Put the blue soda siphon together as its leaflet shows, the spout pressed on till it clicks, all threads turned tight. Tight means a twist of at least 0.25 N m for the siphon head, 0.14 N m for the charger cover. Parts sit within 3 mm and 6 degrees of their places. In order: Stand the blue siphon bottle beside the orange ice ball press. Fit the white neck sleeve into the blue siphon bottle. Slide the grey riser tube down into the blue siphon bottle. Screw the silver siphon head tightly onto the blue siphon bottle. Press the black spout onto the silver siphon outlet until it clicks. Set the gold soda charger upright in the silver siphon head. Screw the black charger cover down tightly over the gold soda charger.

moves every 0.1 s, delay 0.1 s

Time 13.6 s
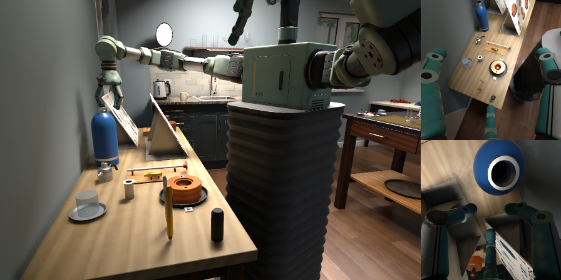C515 R388535523500600500415500552053t500465647i530517646m470517646e443487567 L499468395452568556553472580142t500582647i571459647m429459647e568485354

R497464479500484500500
R495472473500480500500
R496482475501481500500
R497492485501488500500
R500496493
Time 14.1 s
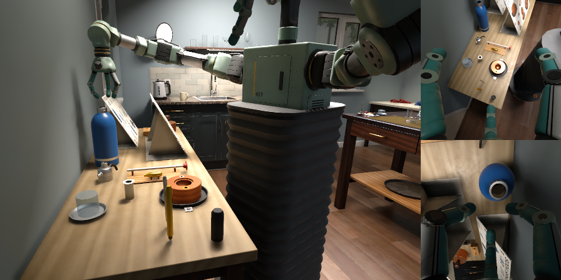C515 R386523514500600500405500531055t500464647i531518646m469518646e441479558 L499468395452568556553472580142t500582647i571459647m429459647e568485354

hold
hold
hold
R509498500500509500500
R517498500500521500500
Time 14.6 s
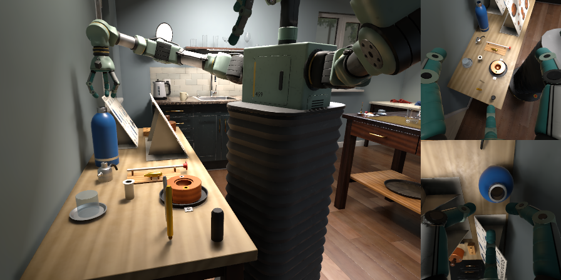C515 R386523513500600500404500529055t500464647i531518646m469518646e440478556 L499468395452568556553472580142t500582647i571459647m429459647e568485354

R528498501500537500500
R535498501500547500500
R540499502500554500500
R541499502500557500500
R541499501500558500500
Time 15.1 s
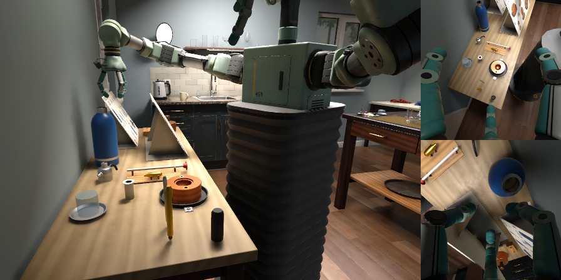C515 R399523514500600500439500579055t500464647i531518646m469518646e443481565 L499468395452568556553472580142t500582647i571459647m429459647e568485354

R541499501500558500500
R537499500500558500500
R530499500500558500500
R517498498500557500500
R504499496499557499500
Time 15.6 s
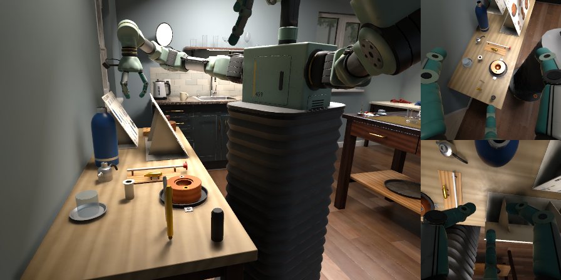C515 R414523514499600500523500597055t500464647i531518646m469518646e446486573 L499468395452568556553472580142t500582647i571459647m429459647e568485354

R487499494499557500500
R474499493500558500500e490498481
R466498492500557500500e489494477
R464498492500557500500e488490473
R463499491500557500500e489493472
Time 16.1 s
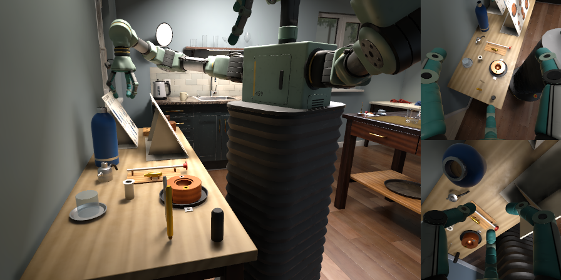C515 R405523511500600500590500544055t500464647i531518646m469518646e443487568 L499468395452568556553472580142t500582647i571459647m429459647e568484354

R463498491500558501500e488491468
R463498492500557501500
R465498493500554501500
R471498494500545501500e491496469
R479498495500534501500
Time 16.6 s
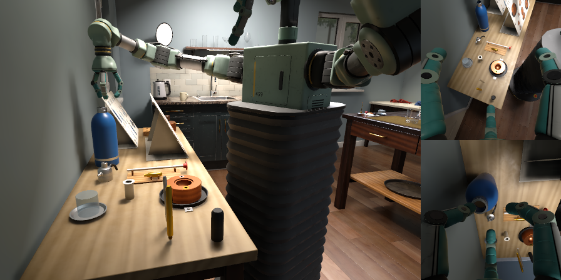C515 R389523507501600500592499461055t500464647i531518646m469518646e439484555 L499468395452568556553472580142t500582647i571459647m429459647e568485354

R489498497500519501500
hold
hold
hold
hold
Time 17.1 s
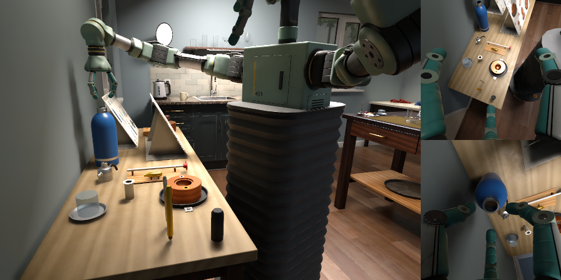C515 R384523506500600500580500440055t500464647i531518646m469518646e437483550 L499468395452568556553472580142t500582647i571459647m429459647e568485354

R502509499
R502519498501500500500t500505499i494496499m506496499
R503527498t500502500i498499500m502499500
R502526499t500507499i492495498m508495498
R502524500t500499500i501501500m499501500
